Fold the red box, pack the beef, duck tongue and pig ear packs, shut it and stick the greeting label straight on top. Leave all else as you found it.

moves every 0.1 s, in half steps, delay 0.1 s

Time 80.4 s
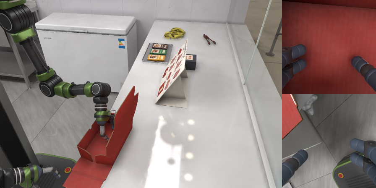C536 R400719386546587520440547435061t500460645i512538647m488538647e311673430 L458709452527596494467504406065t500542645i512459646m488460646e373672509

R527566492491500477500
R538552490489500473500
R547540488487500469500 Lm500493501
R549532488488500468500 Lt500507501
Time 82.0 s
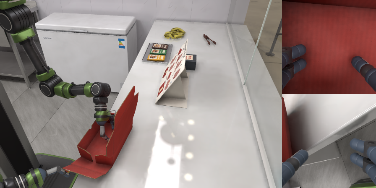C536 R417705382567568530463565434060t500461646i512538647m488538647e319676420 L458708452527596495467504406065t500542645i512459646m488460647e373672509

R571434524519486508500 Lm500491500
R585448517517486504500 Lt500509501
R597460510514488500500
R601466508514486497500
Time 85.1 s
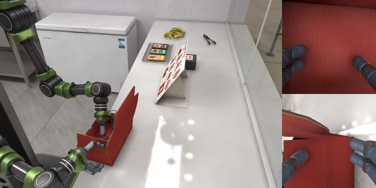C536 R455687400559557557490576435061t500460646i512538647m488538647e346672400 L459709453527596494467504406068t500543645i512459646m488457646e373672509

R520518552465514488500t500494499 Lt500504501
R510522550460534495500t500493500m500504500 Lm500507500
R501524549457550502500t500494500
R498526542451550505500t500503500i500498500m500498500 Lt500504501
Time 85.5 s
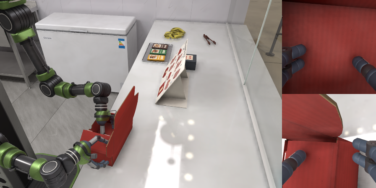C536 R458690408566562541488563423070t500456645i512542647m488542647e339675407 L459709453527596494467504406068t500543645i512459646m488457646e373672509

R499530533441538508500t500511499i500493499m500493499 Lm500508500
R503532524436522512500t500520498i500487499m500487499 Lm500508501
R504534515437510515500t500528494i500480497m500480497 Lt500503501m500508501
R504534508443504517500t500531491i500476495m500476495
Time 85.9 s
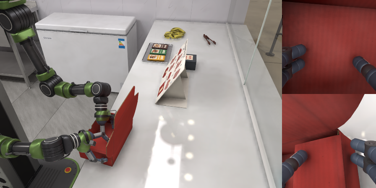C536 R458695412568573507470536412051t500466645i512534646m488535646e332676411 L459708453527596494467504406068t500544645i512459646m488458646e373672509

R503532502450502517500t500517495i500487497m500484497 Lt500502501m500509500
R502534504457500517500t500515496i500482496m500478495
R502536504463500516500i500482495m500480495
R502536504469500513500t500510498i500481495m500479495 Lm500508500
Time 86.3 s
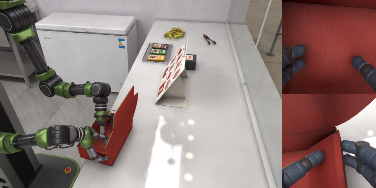C536 R459699411562576484467508406020t500486640i512522644m488524644e335675412 L458708452528596494467504406065t500542646i512459646m488460647e374672509

R501534503478500511500i500487497m500486497
R501532503486498510500t500500501i500492499m500492499
R499532502490498508500t500495503i500496501m500497501 Lm500507500
R500530500493500507500t500492504i500498501m500499501
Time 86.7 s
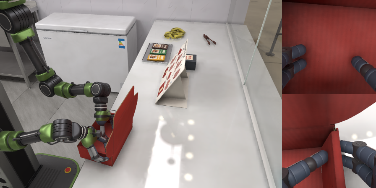C536 R458702411559577474466494406014t500490640i512521644m488520644e336675413 L459708452528596494467504406065t500542646i512459646m488460647e373672509

R499524497491500506500t500492503i500500501m500501501 Lm500506500
R499518494492500504500t500503499i500494499m500496499 Lm500505500
R499514494493500503500t500516493i500487496m500488497
R499510494496502502500t500522489i500483494m500484495 Lm500504500
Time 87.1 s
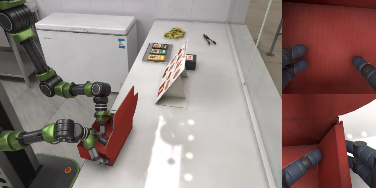C536 R458705411557577470467488406020t500484642i512521646m488520645e336675413 L459708453527596494467504406066t500543646i512459646m488461646e373672509

R498508496499504502500t500519490i500483494m500486495
R498508496500506500500t500520490i500480493m500483494 Lt500502500m500503500
R498506496501506498500 Lm500503501
R497506501502504497500t500515493i500482494m500485495 Lt500502500m500503501
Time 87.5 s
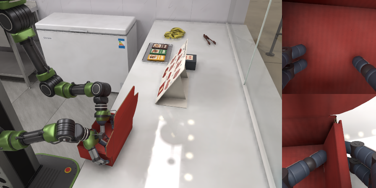C536 R458706409556576467464486408004t500494638i512515644m488514643e336675413 L459709453527596494466504406066t500543645i512459646m488461646e373672509

R497506501502504497500i500483494m500485495 Lt500502501m500503501
R498506499504506498500t500513494i500483494
R498506499504506498500t500514493i500483493 Lt500502501m500502501
R498506499504506498500i500483493m500485494 Lt500502501
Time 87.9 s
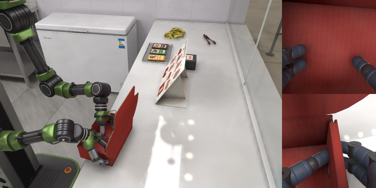C536 R458706409557575466461488409003t500493639i512514644m488513644e335675413 L459708452527596494467504406065t500542645i512459646m488460646e374672509

R499508497502506497500
R498506496506500495500
R497506493510492490500
R494504491516484484500 Lm500501501
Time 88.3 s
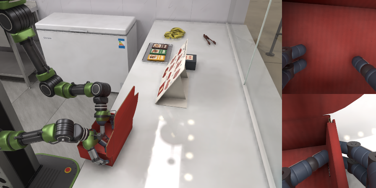C536 R458705409558574466460490409003t500493639i512513644m488513644e333676413 L459708452527596494467504406065t500542645i512459646m488460646e374672509

R493502488519478479500
R493502488516480480500t500517492m500485495
Lt500501501m500500501
R498502492t500519490i500485494m500487496
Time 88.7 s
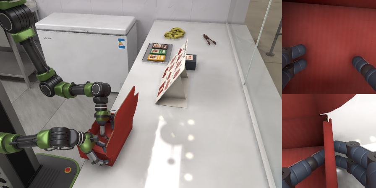C536 R458705409568570479469501405004t500491641i512512644m488512644e329676413 L459708452527596494467504406065t500543646i512459646m488460646e374672509

hold
Lm500499501
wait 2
R499504494499502497500t500514493i500491496m500493498
R499504494495504494500t500511495i500494497m500496499 Lt500501500m500498501
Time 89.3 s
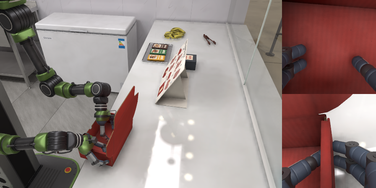C536 R457705408570569481470503404004t500491641i512511645m488511644e328676413 L459708452527596494467504406065t500542646i512459646m488460647e374672509

R499504494492506490500t500508497i500496499m500498500
R499506494491508489500t500506497i500498499m500500501
R499512494492506490500t500505498i500499500m500501501
R499516494494504491500t500505498 Lm500498501
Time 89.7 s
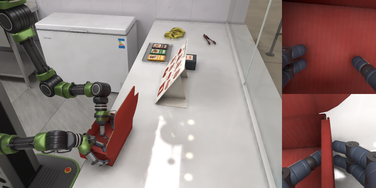C536 R457705408572565476468500405006t500489642i512512645m488512645e326676413 L459708452527596495467504406065t500542645i512459646m488460647e374672509

R499520494497502491500t500504499i500500499m500501500
R499524494497502491500t500504499i500501500m500498499 Lm500497501
R499526494
Rt500502500i500498500 L497518501
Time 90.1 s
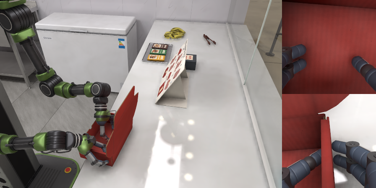C536 R457705408573563474467500406007t500488642i512513645m488512645e325676413 L459708452528596494467504406065t500542645i512459646m488460647e374672509

R501520496496500495500 L499498502
R501514496498500496500 L499474502t500505501i500496500m500493501
R503508495499498497500t500505499i500498499m500498499 L504450508502498501500t500515500i500488500m500483500
R509504494499498497500m500498500 L511430512498496499500i500488500m500486499
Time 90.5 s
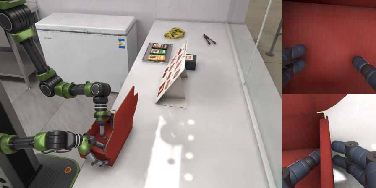C536 R457706408572565474466500406007t500487643i512511645m488511645e326676413 L458707453527596495467505406071t500545646i512458646m488456648e374672508

R523504491499496497500 L516424518497494498500t500508499m500493499
R537504491499494494500i500497500 L519424522497492498500t500501500m500500499
R546504490499492494500i500496499m500497499 L522424525497492498500
R551504489499490494500m500496499 L523426527497492498500
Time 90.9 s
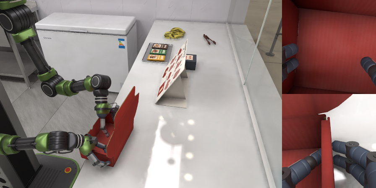C536 R461706407572565476469500405006t500488644i512512645m488511645e330676412 L461696455528596495470503405089t500555645i512448646m488451647e377671508

R550504490499490497500t500505499 L523428527496492499500
R550504490499490497500 L521428526496492499500m500496500
R547504491499490497500i500496499 L522428525497492498500m500499500
R546504490t500505498m500496498 L520430523497492498500
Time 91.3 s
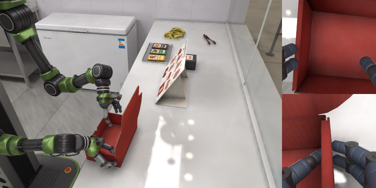C536 R469706406573565480474500404006t500489644i512512645m488511645e339675411 L465684459529595494474501403090t500554646i512447646m488447646e382669508

R537504491501494496500i500495499m500495498 L518442520
R528504495501496496500t500504499i500496499m500496499 L513458516498494499500
R517502497501496498500t500501500i500499500m500499500 L506474509
R508500498500498500500t500499500i500501500m500501500
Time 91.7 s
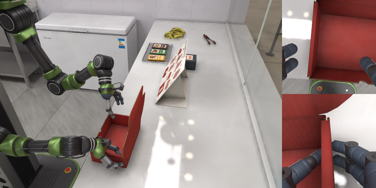C536 R474706405574565482477500403006t500488644i512511646m488511646e344674410 L468675462530595493478500403090t500554646i512447646m488447646e386668508

R504498498501498503500t500498500i500503500m500502500
R501496498502500504500t500497500i500504500m500504500
R501494498501500506500t500496500i500505500m500505500
R500494500501500506500t500492500i500506500m500506500
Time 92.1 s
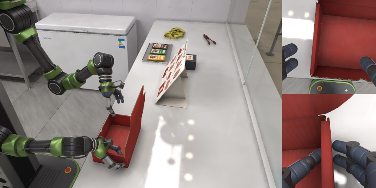C536 R475705405573566483478500403012t500486645i512514646m488514646e345674410 L468674463530595494478500402090t500554646i512447646m488447646e386668508

Rt500493501i500505501m500505501
Rm500504501
Ri500502501 L499500502
R498498499
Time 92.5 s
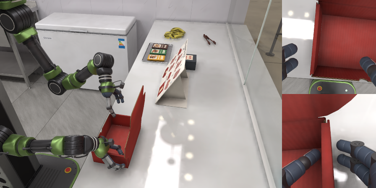C536 R475705405571568483478500403025t500478645i512520647m488520647e346673410 L468674463530595494478500402090t500554646i512447646m488447646e386668508

Ri500501500m500501500
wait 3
R497498501
hold
R496496502
hold
R497498501
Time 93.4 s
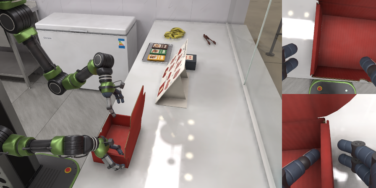C536 R475705405571568483478500403025t500478645i512521647m488521647e346673410 L468674463530595494478500402090t500554646i512447646m488447646e386668508

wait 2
R490490500502502504500 Lt500501500i500498500m500498500
R481478504503502509500 L499498502
R464458507505502521500 L499498504
R450438510508502532500 L499498509
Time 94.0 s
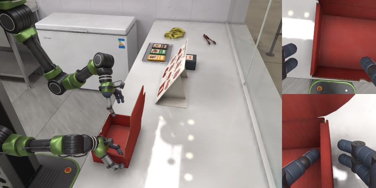C536 R474703405569570484477500403025t500478645i512521647m488521647e346673410 L468674463530595494478500402092t500555646i512446646m488446647e386668508

R441418513511502544500 L499498512
R438404513513502552500t500496500i500504500m500504500 L500500514
R438392513513500555500t500487500i500513500m500513500 L501500513
R441388513511500551500t500480500i500520500m500520500 L501500513
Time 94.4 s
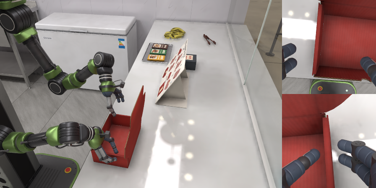C536 R464691407552585488477501403029t500476645i512522647m488522647e352672409 L468674465530595493478500402092t500555646i512446646m488446646e386668509

R449400511508500542500t500475500i500526500m500526500 L500498510500502500500
R460418509506500531500t500477500i500524500m500524500
R474448506
hold
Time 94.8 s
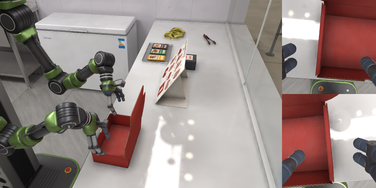C536 R457677409533594492477500403084t500449646i512550647m488550647e361668407 L469674466530595493478500403092t500555646i512446646m488446646e386668509

R492488502
hold
hold
hold
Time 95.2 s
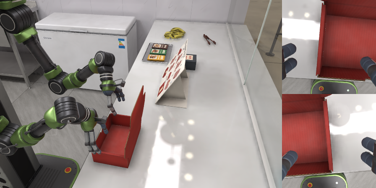C536 R455674409530595492477500403093t500445646i512555647m488555647e362668407 L469674466530595493477500403092t500555646i512446646m488446646e386668509

hold
B500502500
B500506500
B500511500
L499500504 B500516500
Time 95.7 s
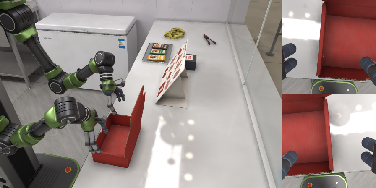C536 R456674410530595493477500403093t500445646i512555647m488555647e363668410 L469674467530595493477500403092t500555646i512446646m488446646e386668511

B500520500
B500524500
B501528499
B501533499
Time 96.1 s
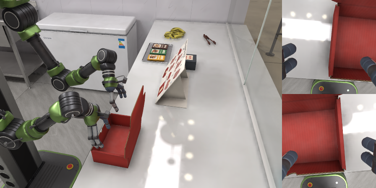C536 R458674419530595493477500403093t500445646i512555647m488555647e365668419 L471674476530595493477500403092t500555646i512446646m488446646e389668521

B500537500
B500540500
B500544499
R499498502 B501548499
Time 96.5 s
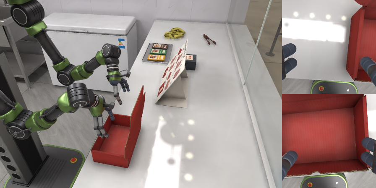C536 R462674435530595492476500403093t500445646i512555647m488555647e369668436 L475674492530595493477500403092t500555646i512446646m488446646e393668537

B501552500
B501555500
B500558499
L498498503 B500560499
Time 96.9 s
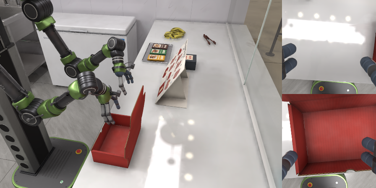C536 R467674457530595492476500403093t500445646i512555647m488555647e375668458 L480675514530595493477500403092t500555646i512446646m488446646e399668560

B500563499
B501566499
B501568499
B501570500
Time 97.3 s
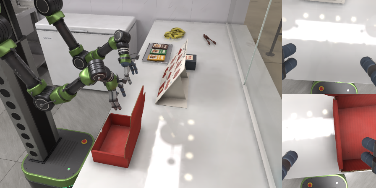C536 R473674483530595492476500403093t500445646i512555647m488555647e381668485 L487674540530595493477500403092t500555646i512446646m488446646e405668587

B500572500
B500573499
B501574499
B501575499
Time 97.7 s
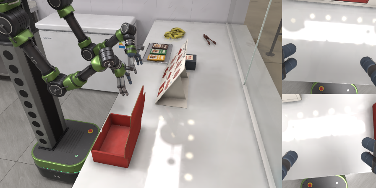C536 R481674513530595492476500403093t500445646i512555647m488555647e388668516 L494674570530595493477500403092t500555646i512446646m488446646e413668617

B501576499
B501577499
B501577499
B500576499
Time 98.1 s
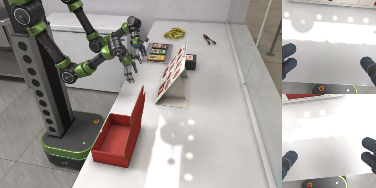C536 R489674544530595492476500403093t500445646i512555647m488555647e396668548 L502675601530595493476500403092t500555646i512446646m488446646e421668649

B500576500
B501576500
B501575499
B501573499
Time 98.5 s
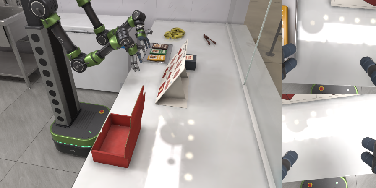C536 R496674576530595492475500403093t500445646i512555647m488555647e404668579 L510674633530595493476500403092t500555646i512446646m488446646e429668681

B501571499
B501570499
B500568499
B500566499
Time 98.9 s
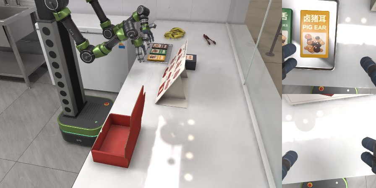C536 R504674605530595492475500403093t500445646i512555647m488555647e412668608 L518674662530595493476500403092t500555646i512446646m488446646e437668710

B501564500
B501561500
B501558499
B500555499
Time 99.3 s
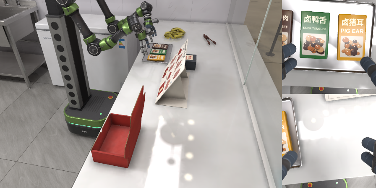C536 R511674631530595492475500403093t500445646i512555647m488555647e418668634 L525675688530595493476500403092t500555646i512446646m488446646e444668735

B500552499
B500548500
B501545500
B501541500
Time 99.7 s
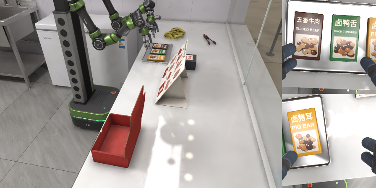C536 R516674652530595492475500403093t500445646i512555647m488555647e423668654 L530674709530595492476500403092t500555646i512446646m488446646e449668756

B500537499
B500533499
B500529499
B500525500
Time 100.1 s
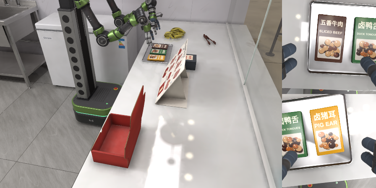C536 R520674667530595492475500403093t500445646i512555647m488555647e427668668 L534674724530595492475500403092t500555646i512446646m488446646e453668770

B500520500
B501516500
B500512500
B500507500
